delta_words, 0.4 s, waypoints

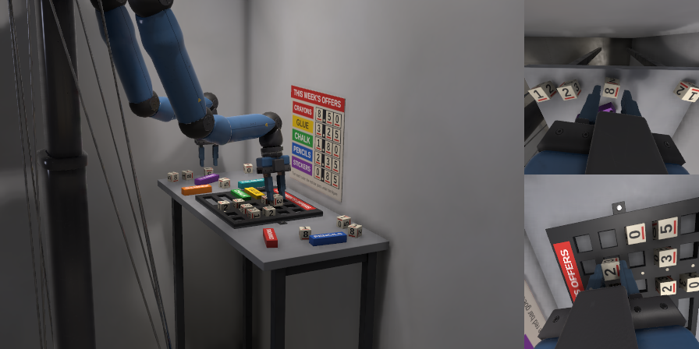R 47 610 2102, 10 98 -20, -90 0 -43, 29. L -194 611 2543, 0 100 1, 96 0 27, 39. Base. Camera 663, 0 25 97, 100 -1 0

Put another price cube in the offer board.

R down 3 tipaway 0 close 5 L down 3 away 1 tipaway 0
